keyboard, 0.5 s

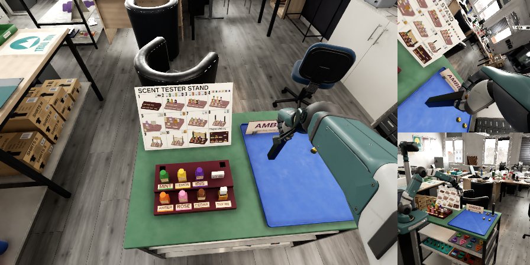R 288 500 376, 24 97 2, -6 0 100, 19, tips 15 29 124, 21 63 125, 4 64 125. Base. Head 87 53. Camera 776, 0 80 61, 100 0 0

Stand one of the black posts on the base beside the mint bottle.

> x15 B -151 1 -0.7
